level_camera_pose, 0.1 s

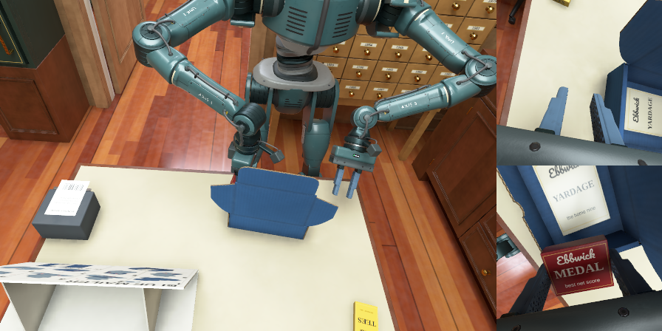R 44 688 580, 0 100 -1, -28 0 -96, 70. L 318 690 549, -17 77 -62, -99 -10 14, 30. Base. Camera 809, 6 74 67, 100 -8 0
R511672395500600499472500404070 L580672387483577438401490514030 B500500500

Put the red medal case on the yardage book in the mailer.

R518674391501600499483499401064 L580673387
